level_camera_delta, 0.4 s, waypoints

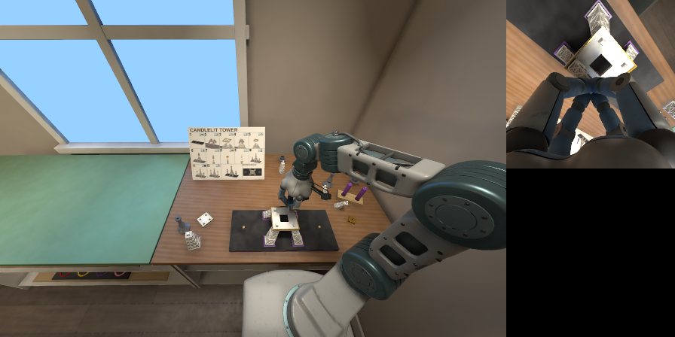R 145 550 364, -5 100 -1, -100 -5 -1, 0, tips 0 -8 156, 9 0 157, 0 10 158, -9 0 157. Base. Head 0 45. Camera 754, 0 71 71, 100 0 0

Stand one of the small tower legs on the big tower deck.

R500500500500500500504t500496500i504500500m500504500r497500500 B500500500
